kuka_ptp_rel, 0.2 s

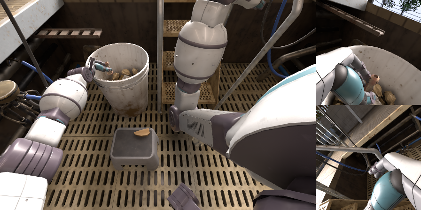R joints 71 12 31 140 123 103 -89, 480 -660 956, 59 -74 -33, -81 -56 -19, 119, tips 21 -14 152, 30 130 154, 6 130 155. L joints 100 -5 -67 39 63 -21 52, 997 -307 534, 1 -78 -62, -100 -1 0, 20, tips 21 -35 153, 29 -74 154, 5 -76 154. Torso joints 185. Camera 261 -51 1111, 40 -40 -82, -71 -71 0

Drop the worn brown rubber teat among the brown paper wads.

L: PTP_REL {A1 0.00, A2 -0.02, A3 0.00, A4 -0.04, A5 0.04, A6 0.01, A7 -0.05}
L: GRIP(5.0)
L: SET_thumb({thumb_x -0.4, thumb_y 9.0, thumb_z 2.4})
L: SET_index({index_x 0.1, index_y -5.0, index_z 2.0})
L: SET_middle({middle_x -0.2, middle_y -2.5, middle_z 1.5})
